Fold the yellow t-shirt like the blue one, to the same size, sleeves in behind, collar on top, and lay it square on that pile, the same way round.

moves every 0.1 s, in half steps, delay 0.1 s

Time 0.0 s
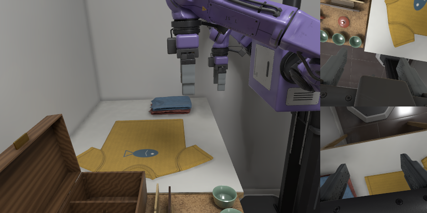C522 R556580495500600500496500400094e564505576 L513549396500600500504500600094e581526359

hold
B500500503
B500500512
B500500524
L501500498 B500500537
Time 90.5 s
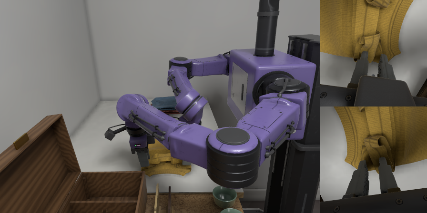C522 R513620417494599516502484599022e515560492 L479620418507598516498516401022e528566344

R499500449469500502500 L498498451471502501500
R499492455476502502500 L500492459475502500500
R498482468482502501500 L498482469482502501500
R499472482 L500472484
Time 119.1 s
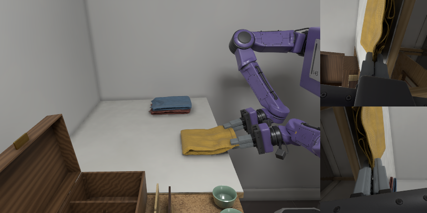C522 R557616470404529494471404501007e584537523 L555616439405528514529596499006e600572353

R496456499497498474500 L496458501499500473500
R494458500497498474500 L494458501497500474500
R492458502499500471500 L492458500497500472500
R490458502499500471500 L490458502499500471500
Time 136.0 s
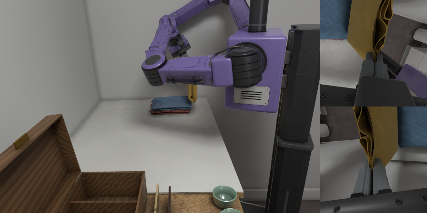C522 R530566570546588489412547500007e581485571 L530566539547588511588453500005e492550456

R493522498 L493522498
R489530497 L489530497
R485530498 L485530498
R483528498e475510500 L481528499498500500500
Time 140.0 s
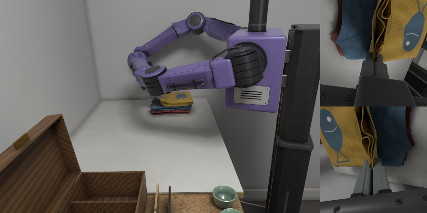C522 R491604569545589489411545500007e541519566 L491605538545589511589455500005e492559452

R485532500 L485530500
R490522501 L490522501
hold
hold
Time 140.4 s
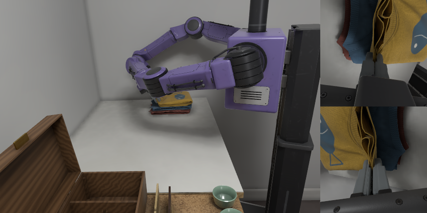C522 R489609569545589489411546500007e539524564 L489609538545589511589454500005e493560453

hold
hold
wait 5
R500502500500500500519 L500500498500500500521
hold
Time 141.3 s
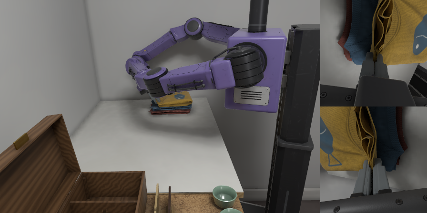C522 R489610569545589489411545500007e539525564 L489610538545589511589455500005e493561454

hold
L500500500
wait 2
R498498500
R490498501499500504500 L492498500499500502500
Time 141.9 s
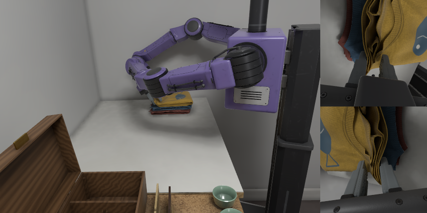C522 R489610569545589489411545500026e539525564 L489610538545589511589455500026e493561454

R480496501500500506500 L480496501500500506500
R471494499501500510500 L471494501501500510500
R467494500501500512500 L465494501501500512500
R459496500500500516500 L459496500500500516500
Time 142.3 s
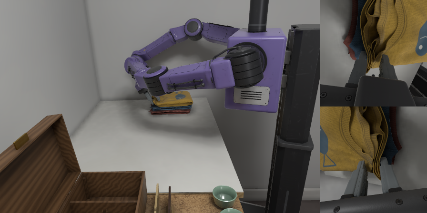C522 R486610569542590489409542500026e538526564 L486610538542590511591458500026e493559454

R455496501499500521500 L455496501500500523500
R453496502500500525500 L453496502501500527500
R455494501501500529500 L455496501501500529500
R463490499501500529500 L463490499501500527500
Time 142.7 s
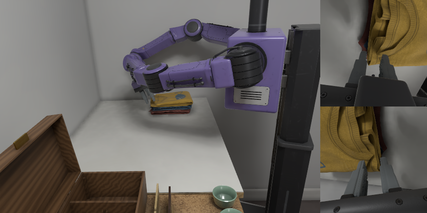C522 R479609569532594489405532500026e538526564 L479609538531594511595468500026e493557455

R472484497500500525500 L472484497500500525500
R482472492500500523500 L482472494499500521500
R487460491499500521500 L487462491501500518500
R490452486501500518500e525448508 L491454488501500518500
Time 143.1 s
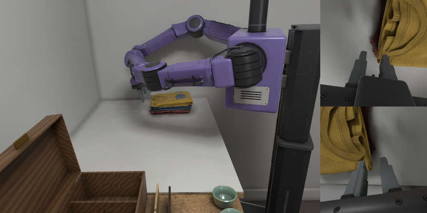C522 R474605569517598489402517500026e542520568 L474606538518598511598482500026e491554452

R492450485500500516500e526450506 L494450485500500516500
R496452483499500513500e523456502 L497452482500500515500
R497456482499500511500 L499456480501500510500
R501460479500500508500 L501460479500500508500
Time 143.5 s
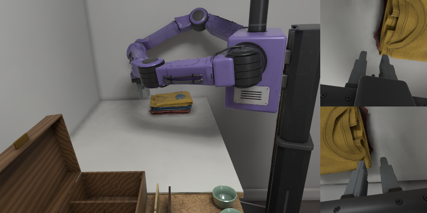C522 R473599567510599489401510500026e545514568 L473599536510599511600490500026e489551449

R503462479500500508500 L503462479500500506500
R506464476 L505464478500500506500
R506466476500500506500 L506466476500500506500
R508468475500500506500 L508468475500500506500
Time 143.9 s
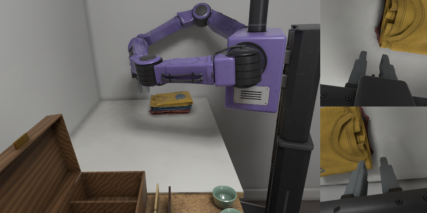C522 R474592563505599489400505500026e549508569 L474592532505599511600495500026e487547444

R511470477500500506500 L510470475500500506500
R511472477500500506500 L512472474
R512474474 L512474474499500504500
R512476474501500504500 L512476476499500504500
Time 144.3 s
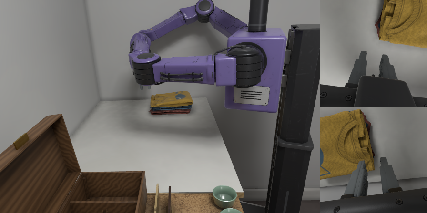C522 R475588559502599489400502500026e553503569 L475588528502599511600498500026e485545439

R512478474501500504500 L511478477500500506500
R510484481501500504500 L508484482
L505490488500500502500
hold
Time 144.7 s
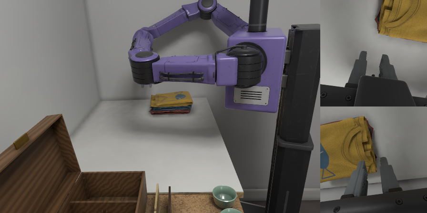C522 R477585556500599490400500500026e555500569 L477585525500599511600500500026e484543436

hold
hold
R500494484500502500540 L496496476500502500540
R501490465500502500540e497486480 L494492452498502500540
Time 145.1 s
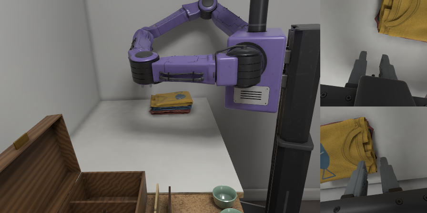C522 R477585556500599490400500500027e555500569 L477585524500599511600500500026e484543436

R501486448502504500540 L490486430498504500540
R501486440504504499528 L492486420498504500537
R501486438 L490484414496504499500
R501484438502504500500 L490484412496506499500
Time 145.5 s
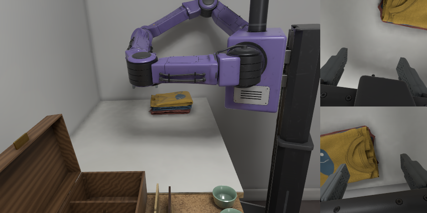C522 R477583548500600491400500502094e555498565 L475583514500599510600501498094e483543428

R502482435502506500500 L489484408
R503482431502506500500 L487482402496506501500
R501482425504506501500 L488482396496506499500
R500480421504506501500e494484452 L487480392496506499500
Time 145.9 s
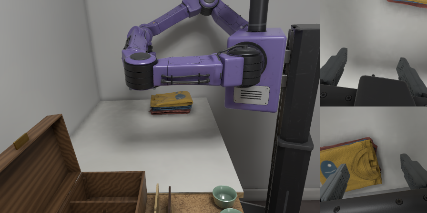C522 R477580538500600492400500505094e554496560 L474580500500600508600501495094e483541415

R500480419504506501500e493484448 L486480390496506499500
R502480419504506499500e493486448 L488480388494506500500
R502480419504506499500e493488448 L487480386494506501500
R502480419504506499500e493490450 L487480386494506501500
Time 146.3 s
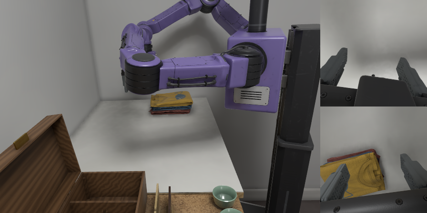C522 R478577524500600495400500509094e553493551 L471577480500600506600500491094e486539396

R501480417502506500500e493492450 L485480386496506501500
R502480419502506500500 L486480388496506499500
R502480421502506500500 L487480392496506499500
R501482425504506499500 L488482396496506499500
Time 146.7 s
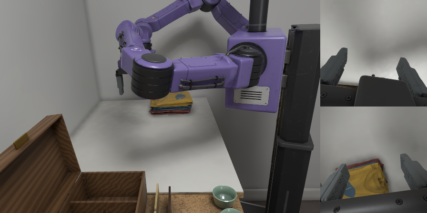C522 R478574512500600496401500512094e552492545 L470574464500600504599501488094e491537385

R502482429504506501500 L489482400496506499500
R502484434 L488482404496506499500
R502484435502506500500e491508471 L489482410496506501500
R501484438502506500500e489510474 L490484414496504501500
